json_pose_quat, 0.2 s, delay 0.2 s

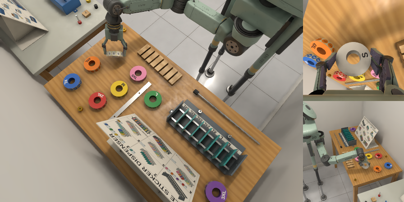R 633 -458 65, 32 10 -94, -74 65 -18, 89. Base. Camera 896 109 904, -22 -26 -94, -70 72 -3
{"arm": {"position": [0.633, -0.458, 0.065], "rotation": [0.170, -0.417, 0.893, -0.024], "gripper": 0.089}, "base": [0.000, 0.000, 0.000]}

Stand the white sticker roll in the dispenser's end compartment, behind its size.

{"arm": {"position": [0.642, -0.440, 0.070], "rotation": [0.331, -0.282, 0.897, 0.075], "gripper": 0.080}}
